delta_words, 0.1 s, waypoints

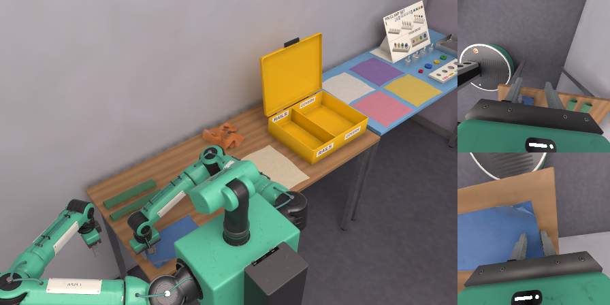R -343 1503 1043, 3 100 4, -79 5 -61, 31. L -515 1334 957, 0 100 1, -61 -1 80, 49. Base. Camera 1519, -1 67 74, 100 1 0

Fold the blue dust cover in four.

R down 5 L right 0 tipaway 0 B500500500
